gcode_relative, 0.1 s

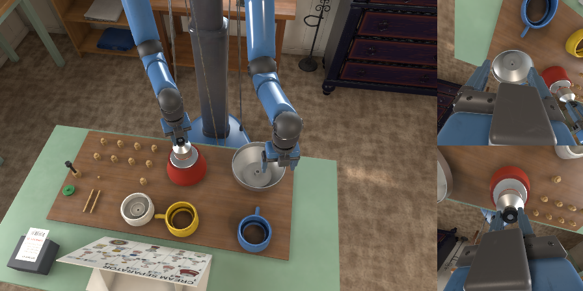R 449 -1 230, 0 0 -100, 47 -88 0, 32. L 541 360 290, 0 0 -100, 24 -97 0, 83. Base. Camera 1066 293 1197, -53 -13 -84, -18 98 -4

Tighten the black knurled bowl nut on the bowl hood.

T1 G91 G1 X-0.5 Y-0.3 Z-0.1 A-0.1 B-0.1 C-11.7 S0.0
